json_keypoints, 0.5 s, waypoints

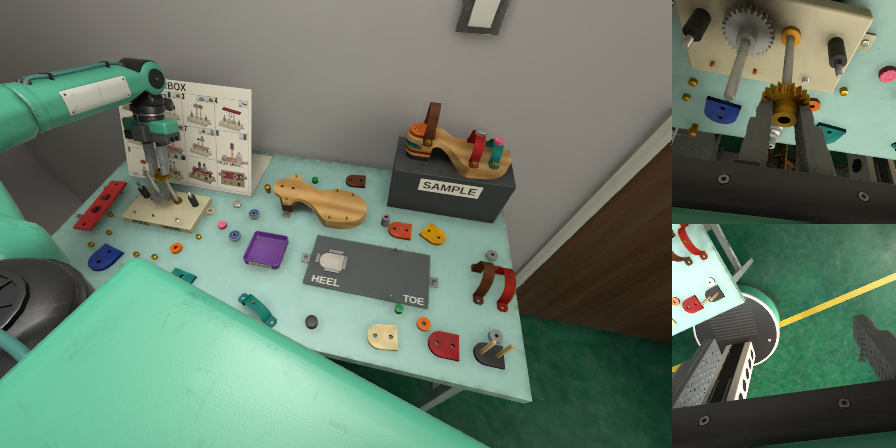R 495 -412 522, 0 0 -100, 0 -100 0, 110. L 434 691 140, -40 -11 -91, 27 -96 0, 20. Base. Head 27 52. Camera 121 35 659, 55 28 -79, 46 -89 0
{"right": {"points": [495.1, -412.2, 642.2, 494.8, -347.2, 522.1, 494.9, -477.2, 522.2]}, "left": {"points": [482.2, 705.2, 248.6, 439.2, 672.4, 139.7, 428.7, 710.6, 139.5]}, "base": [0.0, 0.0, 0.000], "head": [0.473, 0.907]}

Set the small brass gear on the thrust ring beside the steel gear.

{"right": {"points": [495.4, -412.1, 642.0, 495.2, -347.2, 522.0, 495.2, -477.2, 522.1]}, "left": {"points": [482.9, 704.9, 183.1, 436.9, 681.5, 74.3, 431.6, 700.8, 74.2]}, "base": [0.2, 0.1, 0.000], "head": [0.472, 0.907]}
